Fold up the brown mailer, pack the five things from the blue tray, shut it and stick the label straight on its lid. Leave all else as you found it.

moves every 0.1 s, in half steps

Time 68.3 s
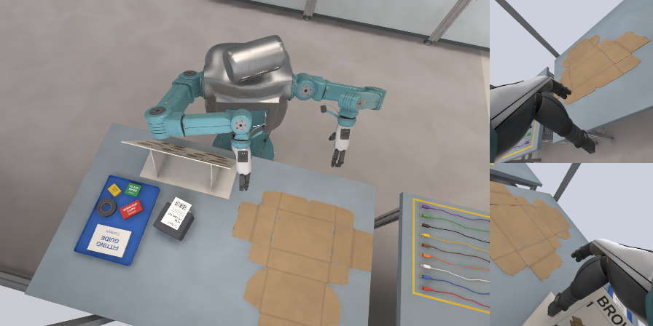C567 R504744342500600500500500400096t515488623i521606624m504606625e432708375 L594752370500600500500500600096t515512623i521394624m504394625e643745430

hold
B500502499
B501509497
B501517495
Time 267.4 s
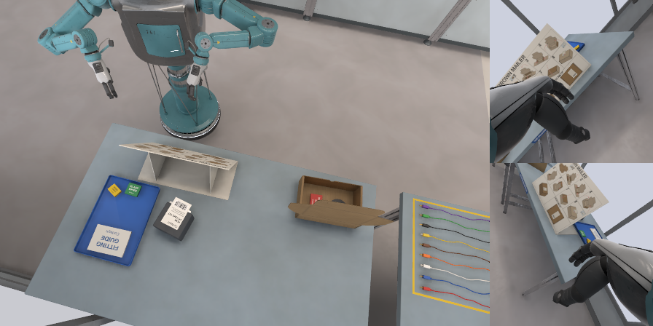C567 R354762453500600500533500406070t515505624i521590626m504590625e287745503 L449762451500600500536500593070t515496625i521411625m504411625e528722498

B492477502
B494481502
B495485502
B496490501
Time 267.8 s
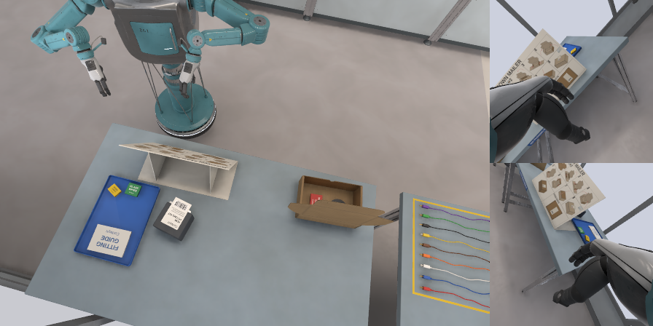C567 R347762455500600500533500406070t515505624i521590626m504590625e278745505 L441762454500600500535500594070t515496625i521411625m504411625e519722502

B498494500
hold
hold
hold
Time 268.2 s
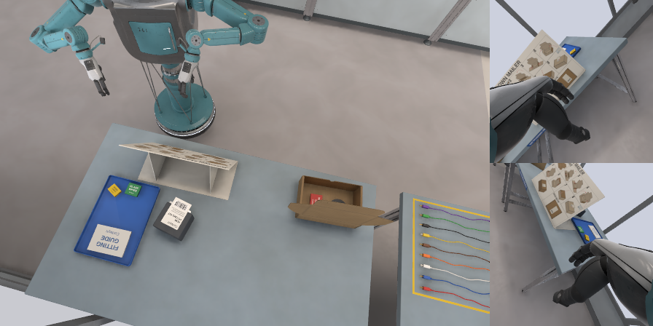C567 R346762455500600500533500406070t515505624i521590626m504590625e277745506 L441762454500600500535500594070t515496625i521411625m504411625e518722503

hold
hold
hold
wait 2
B501496503
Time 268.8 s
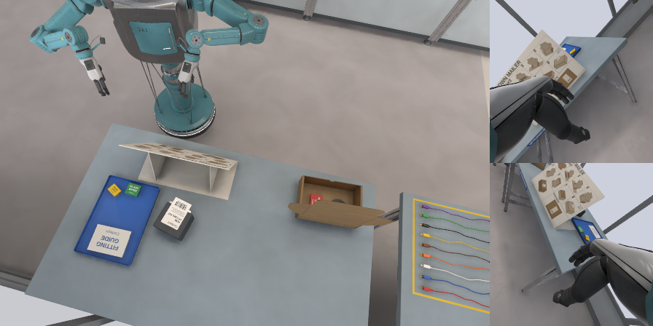C567 R346762455500600500533500406070t515505624i521590626m504590625e277745506 L441762454500600500535500594070t515496625i521411625m504411625e518722503

B502491507
B503486512
B504482516
B505477519
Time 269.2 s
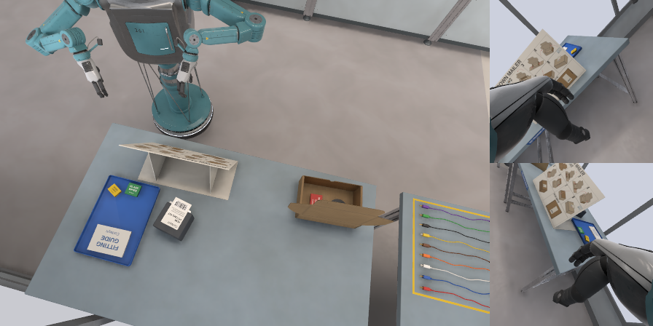C567 R344762453500600500536500407070t515505624i521590626m504590625e273745500 L439762455500600500532500595070t515496625i521411625m504411625e514722506

B506472523
B507467527
B508463531
B509459534
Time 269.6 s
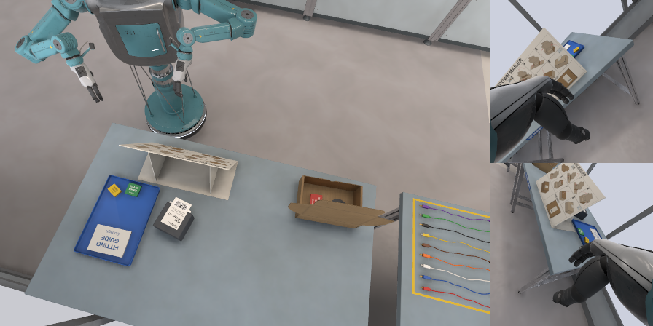C567 R339762446500600500544500410070t515505624i521590626m504590625e264745487 L433762456500600500524500597070t515496625i521411625m504411625e504722513

B510455537
B512451541
B513448544
B513445546
